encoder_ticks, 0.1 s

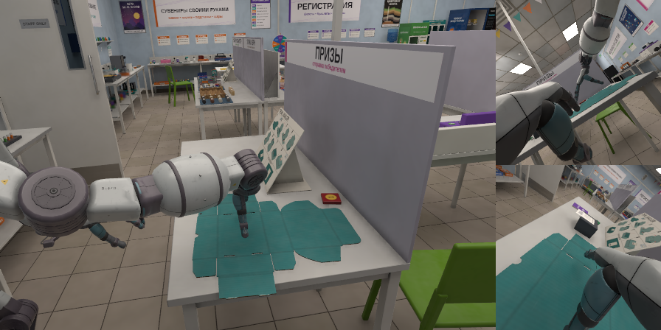R joints 84 6 -52 40 78 -71 -67, 897 31 836, 3 -5 -100, 8 100 -5, 119, tips 24 -38 140, 35 168 130, 6 181 134. L joints 11 34 -45 124 -63 -54 80, 519 88 796, 70 1 -71, -71 0 -70, 80, tips 22 -8 154, 30 -108 155, 6 -108 154. Torso joints 493. Base. Camera 791 -833 1400, 13 91 -39, 99 -16 -3
3005,2119,1451,2498,2933,1239,1284,119,24,-38,140,35,168,130,6,181,134,2173,2429,1537,3463,1334,1430,2961,80,22,-8,154,30,-108,155,6,-108,154,493,0,0,2048

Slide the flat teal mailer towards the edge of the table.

3003,2113,1452,2482,2933,1245,1272,119,24,-38,141,35,170,128,6,181,134,2173,2430,1538,3463,1337,1430,2960,80,21,-8,154,30,-109,154,6,-108,154,493,0,0,2048
